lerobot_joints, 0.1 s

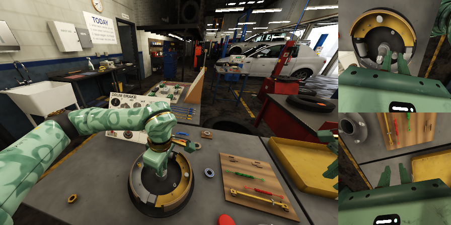R joints 128 69 -118 105 -114 109 -91, 444 -393 1064, 0 -1 -100, 100 -1 0, 24. L joints 91 33 -79 123 -133 123 123, 376 104 1029, 1 0 -100, -97 22 -1, 17. Torso joints 334. Base. Head 14 31. Camera 155 22 1395, 83 21 -51, 25 -97 0
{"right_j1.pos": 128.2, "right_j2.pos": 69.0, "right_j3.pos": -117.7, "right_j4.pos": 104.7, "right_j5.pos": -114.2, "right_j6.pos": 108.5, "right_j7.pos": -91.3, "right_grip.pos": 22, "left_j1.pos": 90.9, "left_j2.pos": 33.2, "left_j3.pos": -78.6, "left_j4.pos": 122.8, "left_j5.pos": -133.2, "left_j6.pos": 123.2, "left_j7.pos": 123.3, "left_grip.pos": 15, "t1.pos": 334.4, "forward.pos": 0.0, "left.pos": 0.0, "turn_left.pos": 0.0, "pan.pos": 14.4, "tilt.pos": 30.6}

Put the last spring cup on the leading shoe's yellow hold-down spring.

{"right_j1.pos": 128.2, "right_j2.pos": 69.0, "right_j3.pos": -117.8, "right_j4.pos": 104.7, "right_j5.pos": -114.2, "right_j6.pos": 108.5, "right_j7.pos": -91.2, "right_grip.pos": 22, "left_j1.pos": 90.7, "left_j2.pos": 42.9, "left_j3.pos": -78.4, "left_j4.pos": 123.7, "left_j5.pos": -132.6, "left_j6.pos": 122.6, "left_j7.pos": 120.2, "left_grip.pos": 9, "t1.pos": 334.4, "forward.pos": 0.0, "left.pos": 0.0, "turn_left.pos": 0.0, "pan.pos": 14.4, "tilt.pos": 30.6}
